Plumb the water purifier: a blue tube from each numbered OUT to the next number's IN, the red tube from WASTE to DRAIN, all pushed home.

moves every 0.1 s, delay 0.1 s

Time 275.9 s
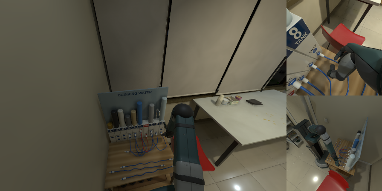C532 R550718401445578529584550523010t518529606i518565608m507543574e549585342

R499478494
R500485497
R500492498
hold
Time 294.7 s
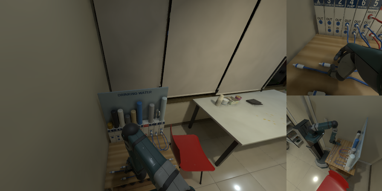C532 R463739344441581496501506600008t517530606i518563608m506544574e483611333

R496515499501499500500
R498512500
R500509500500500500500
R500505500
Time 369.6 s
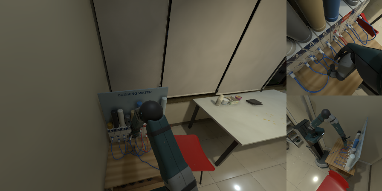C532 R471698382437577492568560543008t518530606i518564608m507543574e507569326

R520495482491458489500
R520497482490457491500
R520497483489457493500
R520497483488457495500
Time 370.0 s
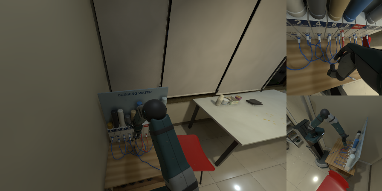C532 R481696373468581450540559570008t518530606i518564608m507543574e511567326

R519498483488457497500
R519499483487458499500
R518500483486458501500
R518502483486458503500
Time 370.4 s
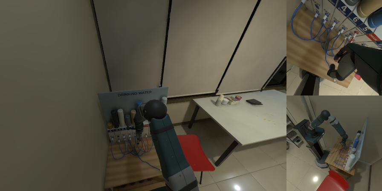C532 R490695365505572430502570572008t518530606i518564608m507543574e512569328

R518506484485458505500
R517512484484459506500
R516516484484459508500
R515520484484460510500
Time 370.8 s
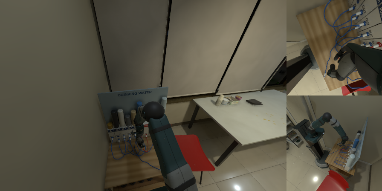C532 R500698357549556433456582537008t518530606i518564608m507543574e511575332

R515522485483461511500
R515524485482462513500
R515525485481462514500
R515525485481463516500
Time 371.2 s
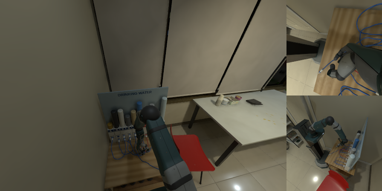C532 R507707352572553456435574483008t518530606i518564608m507543574e508584337

R515525485481465518500
R515525485480466519500
R514524485480468520500
R510517489486479514500
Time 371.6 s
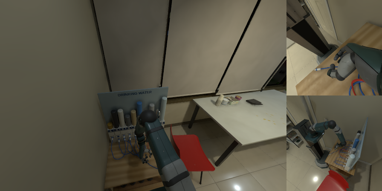C532 R514718346574563477441544432008t518530606i518564608m507543574e506595342

R504507495494491506500
hold
R500500500500500500500
hold
hold
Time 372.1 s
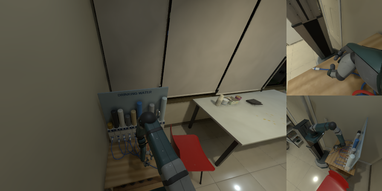C532 R516722344571568481448532421008t518530606i518564608m507543574e506599343

hold
hold
R500500501
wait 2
R507505497497498503500
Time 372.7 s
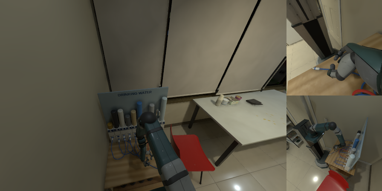C532 R516722344571568481448532421008t518530606i518564608m507543574e506600343

R515512495495496506500
R523519492492495509500
R528522491490495512500
R528523490491495513500
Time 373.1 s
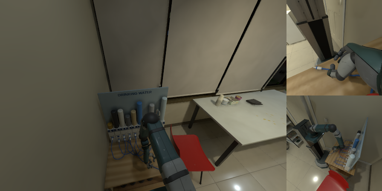C532 R523728342564573478450519416008t518530606i518564608m507543574e510604346

R525522491492496512500
R518518493494497509500
R512513495496498506500
R505506498498499503500
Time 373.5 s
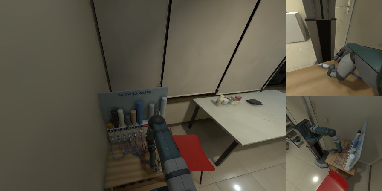C532 R532737338553580473453502412008t518530606i518564608m507543574e520612350

R501502499
hold
hold
R503506499500501500500
R506513498501502500500
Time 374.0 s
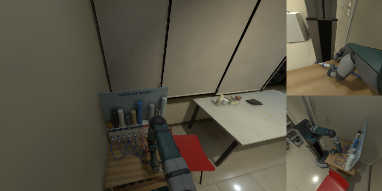C532 R533738338552581472453500412008t518530606i518564608m507543574e522614351

R505516498
R502514499500501500500
R501511499
R500507500
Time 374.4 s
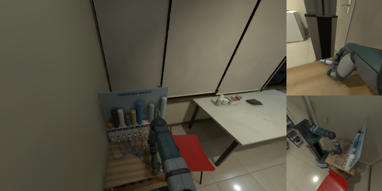C532 R535745337551581471451500413008t518530606i518564608m507543574e523620352

R500504500
hold
hold
Rt500504499i501496499m500500498
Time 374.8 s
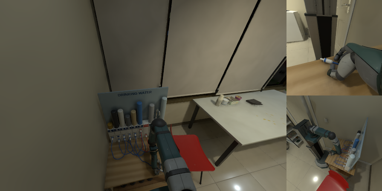C532 R535745337551581471451500413008t518530606i518564607m507543574e524621352

Rt500509497i501491497m500500497
Rt501513494i502487494m500500497
R500499500t501512495m500500497
R500494500i501493497m500500497
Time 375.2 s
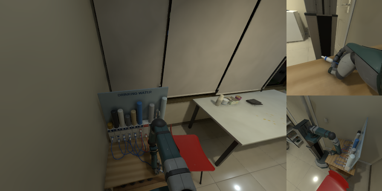C532 R535746337551581471451500413000t519537604i519557605m507543572e524621352

R499486499501501499500t500506498i501495498m500500497
R497478498502502496500t500503500i501497500m500500497
R493471496505506491500t499502500i500497500m500500497
R487467493510511484500t500503499i501496499m500500497
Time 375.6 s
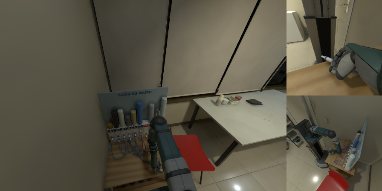C532 R534739337554579472449504414000t519539604i519557606m507544568e523615351

R480462490515516478500m500500497
R475455488519521474500t499501500i500498500m500501498
R471456488521525474500m500501501
R466466488522527476500t500502499i500497499m500500503
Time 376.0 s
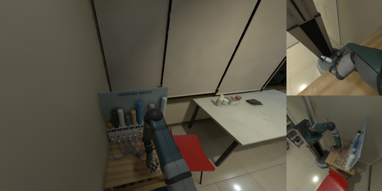C532 R525721332571565473437543435000t518539605i519556607m507544565e514595344

R461479489523529479500t500503499i500496499
R456490490524531482500t501504498i501496498
R454497493524533485500t501505498i501495498
R454499497523535489500i501495497
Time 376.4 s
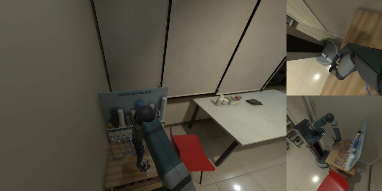C532 R507712327575554462438577485000t518539605i519556607m507544567e502580332

R455500502522536493500t501506497i501494497
R455500505521538496500
R457499509519539498500t501507497i501493497m500500499
R459499513517540501500t501508496i502493496
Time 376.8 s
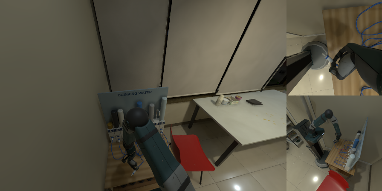C532 R485712326555562444454579541000t518539605i519555607m507544568e493575323

R461499517515541503500i502492496
R462499519513541504500t501509495i502491495
R464499522512541506500t501510495m500501499
R467499525510541507500i500490494
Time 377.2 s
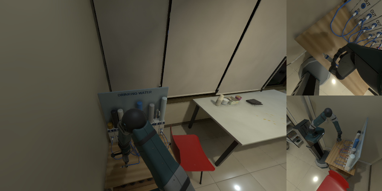C532 R467712333516576437487565575000t519539606i521555608m507544567e490573319

R470499529509542508500t500511494m500501498
R472500532507542510500
R474500535506542511500i502489494
R477500537505541512500t501512493i502489493
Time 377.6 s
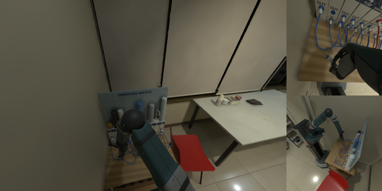C532 R452712347469582452529556578000t518540606i519555608m507545565e489574319

R480500540504541513500t501512493
R483500542503541514500t500513492i499488492m500500499
R485499544502540516500
R487500546501540517500t500514491i499487491
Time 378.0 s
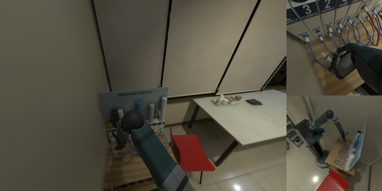C532 R442712365434574486558562553000t519540606i521555608m507545564e489578322

R491506541500536516500m500500499
R495517529500530515500
R498525518500523512500
R500528510499516509500
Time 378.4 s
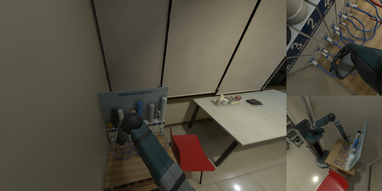C532 R437716381421557522561576523000t518540606i519555608m507545563e487586327

R500522508500510506500
R499512508500505503500t502512493i503488493
R500504507500502501500t501508495i502492495m500500499
Rt501506497i501494497
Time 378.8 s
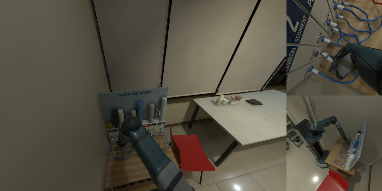C532 R436724386421551533558580515000t518540606i519555608m507545563e485596330

R501500501t501504498i501496498m500500501
Rt500504498m500500503
hold
Rt501505497i501495497m500499502
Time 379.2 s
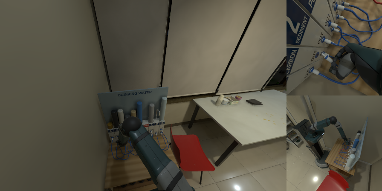C532 R436724386421551533558580515000t518539607i519555608m507545564e486596330

R500500501499499499500
R500500501499498498500t501506497i501494497
R500500501499497497500t501507496i501494496m500501499
R500500501498496496500i501493496m500501498
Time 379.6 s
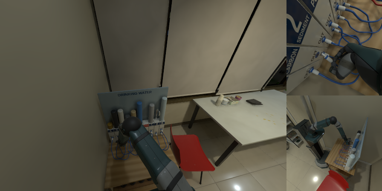C532 R436724386421553531559579515000t518539607i519555608m507544566e486596330

R500500502498495496500
R500500502498495495500m500500498
R500500502497494495500i501494497
R500500503497494494500t501504498i501496498m500500501
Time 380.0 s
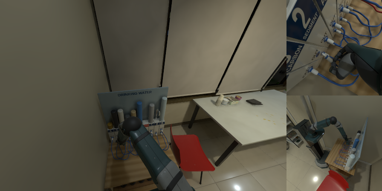C532 R436724387423560523564575517000t518539607i519555608m507545563e486596331

R500501503497493494500m500499502
R500501503497493494500m500499503
R500500502497494495500m500499503
R499499502497494496500
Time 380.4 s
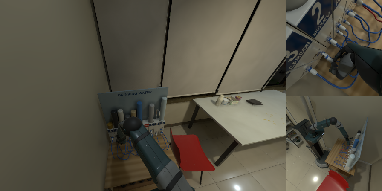C532 R437725387426566514568571520000t518539607i519555608m507544565e486598331

R499500503497494496500m500500502
R499500504498495497500m499500502
R498499504499496498500
R498499504499496498500m500500502
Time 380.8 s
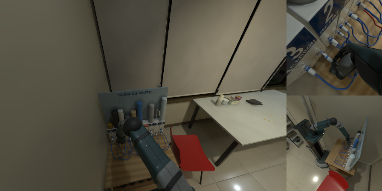C532 R437725388430571506570568522000t518539607i519555608m506544568e486599332

R498499504499496498500
hold
hold
Rt501505497i501495497
Rt501506497i501494497
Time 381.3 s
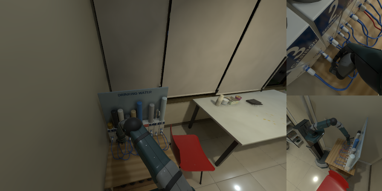C532 R437726388431572503571567522000t518539607i519555608m507544569e487600333

R496499505m500500499
R496499505501496500500t501507496i501493496
R495498506501495499500
R495497506501495499500t501508495i502492495m500500499
R495498507t501509495
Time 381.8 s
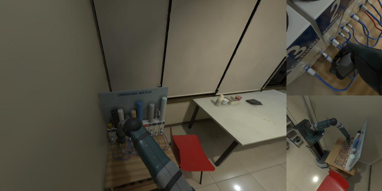C532 R437726388431573502571566523000t518539607i519555608m507544568e486600333

R495498507501496500500i502491495m500501498
hold
Rt501506497i501494497
Rt500504498i500496498m500500501
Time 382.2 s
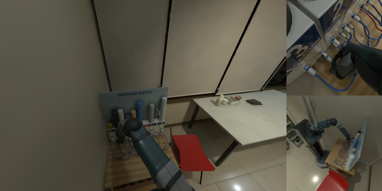C532 R437726388431573502571566524000t518539607i519555608m507544567e486601333

Ri501496498m500499502
Ri501495497
R496497503t501505497
R497497499500495499500t501506497i501494497
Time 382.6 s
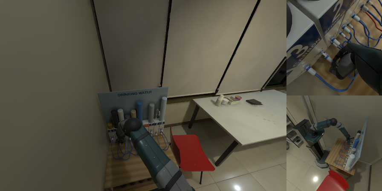C532 R437726388431573502571566524000t517539607i519555608m507544568e486601333

R497497498t501504498i501496498
R498498498m500500501
R497498499t501505497i501495497
R497498501501497500500t501506497i501494497
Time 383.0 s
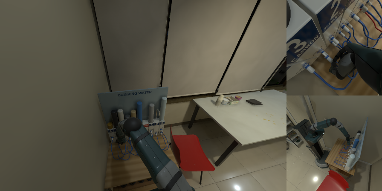C532 R437726386432573501571566526000t518539607i519555608m507543568e486599332

hold
Rt501507496i501493496m500500499
hold
R497496502t501508495i502492495
R495492501500498500500t501509495m500501499
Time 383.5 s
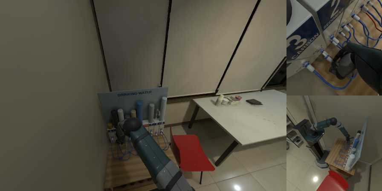C532 R437726386431573500570566527000t517539607i519555608m507543568e486599332

R494490501i502491495
R494490503m500501498
R496494507t501508496i501492496
R500501507501499500500t500505497i500495497m499500500
